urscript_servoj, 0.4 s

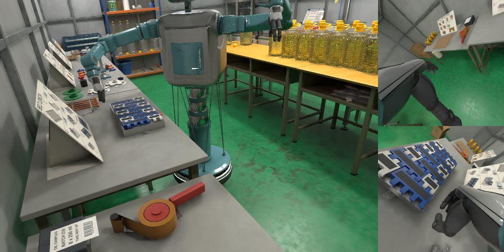R joints 76 58 -80 78 94 -57 -30, 538 -352 919, -12 -12 -98, 69 70 -17, 7, tips 18 31 107, 18 62 108, 6 44 74. L joints 102 113 -61 124 91 -87 26, 304 500 1190, 0 0 -100, -97 -25 0, 96, tips 15 26 116, 21 -120 116, 4 -119 117. Torso joints 337. Base. Camera 1589 582 1365, -83 -35 -43, -35 93 -8
servoj([1.3283, 1.0084, -1.4014, 1.3663, 1.6465, -0.9908, -0.5180]) # right
rq_move(238) # right
set_thumb([0.018, 0.031, 0.107]) # right
set_index([0.018, 0.062, 0.108]) # right
set_middle([0.006, 0.044, 0.074]) # right
servoj([1.7866, 1.9671, -1.0715, 2.1680, 1.5940, -1.5135, 0.4609]) # left
rq_move(0) # left
set_thumb([0.015, 0.026, 0.116]) # left
set_index([0.021, -0.120, 0.116]) # left
set_middle([0.004, -0.119, 0.117]) # left
set_torso([0.337])
set_base([0.000, 0.000, 0.0000])

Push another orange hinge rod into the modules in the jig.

servoj([1.2639, 1.0604, -1.3103, 1.1046, 1.8004, -1.0688, -0.8800]) # right
set_thumb([0.014, 0.026, 0.116]) # left
